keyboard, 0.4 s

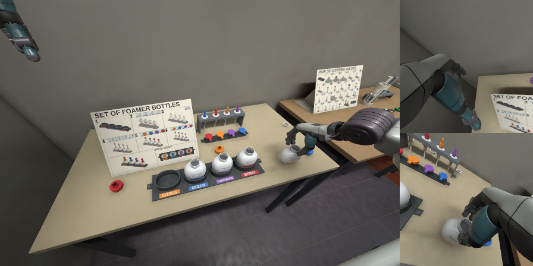R 444 472 402, 0 100 0, -10 0 99, 45, tips 21 25 153, 33 90 154, 9 91 154. L -431 77 390, 0 100 -1, 72 -1 -70, 119, tips 21 14 152, 30 -130 154, 6 -130 154. Base. Head -14 44. Camera 579, 0 69 72, 100 0 0

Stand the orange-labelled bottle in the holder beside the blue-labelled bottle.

R> x5 thumb 0 3 0 index 0 -2 0 middle 0 -2 0
